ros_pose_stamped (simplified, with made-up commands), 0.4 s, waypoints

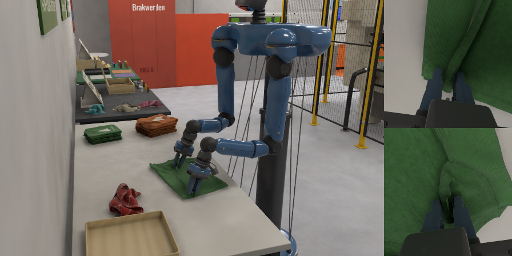R 411 -140 27, 36 -14 -92, 86 -34 39, 19. L 485 147 24, 39 1 -92, -92 0 -39, 19. Base. Camera 1197 1412 800, -47 -83 -31, -87 49 0
right_pose: {position: {x: 0.4112, y: -0.1404, z: 0.0265}, orientation: {x: 0.811, y: 0.550, z: 0.112, w: 0.165}}
right_gripper: {position: 0.0193}
left_pose: {position: {x: 0.4853, y: 0.1468, z: 0.0245}, orientation: {x: -0.695, y: 0.691, z: -0.140, w: 0.143}}
left_gripper: {position: 0.0194}
base: {forward: 0.0000, left: 0.0000, turn_left: 0.000}

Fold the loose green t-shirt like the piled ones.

right_pose: {position: {x: 0.3997, y: -0.1348, z: 0.0284}, orientation: {x: 0.821, y: 0.557, z: 0.070, w: 0.103}}
right_gripper: {position: 0.0198}
left_pose: {position: {x: 0.4716, y: 0.1464, z: 0.0257}, orientation: {x: -0.703, y: 0.700, z: -0.088, w: 0.089}}
left_gripper: {position: 0.0241}
base: {forward: 0.0000, left: -0.0001, turn_left: 0.000}
